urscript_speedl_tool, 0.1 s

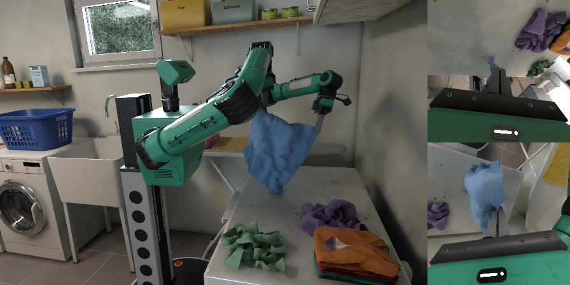R 197 165 1188, 10 93 35, -15 -34 93, 2. L 408 289 1170, -32 91 -26, -12 -31 -94, 2. Base. Camera 551, -2 26 97, 100 6 0

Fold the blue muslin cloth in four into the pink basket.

speedl(in_tool([0.030, 0.015, 0.040, 0.13, 0.03, -0.66]), a=5) # right
rq_move(250) # right
speedl(in_tool([0.004, 0.023, -0.065, 0.16, 0.22, 0.06]), a=5) # left
rq_move(243) # left
set_base([0.000, 0.000, 0.00])
